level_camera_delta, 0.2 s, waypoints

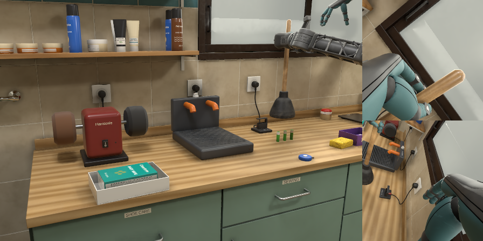R 796 -99 1708, 0 100 0, -100 0 6, 96, tips 15 -12 123, 21 106 124, 4 106 125, -13 107 122. L 473 -23 1453, 51 1 86, 86 0 -51, 1, tips 15 -36 123, 20 -52 125, 3 -51 124, -13 -56 121. Base. Camera 450, 0 23 97, 100 1 0

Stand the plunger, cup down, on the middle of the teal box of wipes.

R499500500 L499499500500500500499t506473489i499520491m501506497r501502499 B529524512
